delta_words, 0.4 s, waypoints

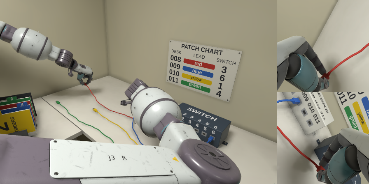R 126 529 755, 41 90 -14, 44 -6 90, 1, tips 20 42 153, 24 72 155, 9 55 80. L -358 501 1164, -20 90 37, -83 4 -56, 1, tips 20 -43 153, 24 -73 155, 9 -54 79. Base. Camera 611, 0 44 90, 100 -1 0

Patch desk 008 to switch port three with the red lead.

R right 7 up 60 near 5 ccw 16 tipleft 1 close 1t502512497i502488496m500501499 L right 61 up 62 near 39 cw 17 close 1t503484495i503515495m500498499 B500500500
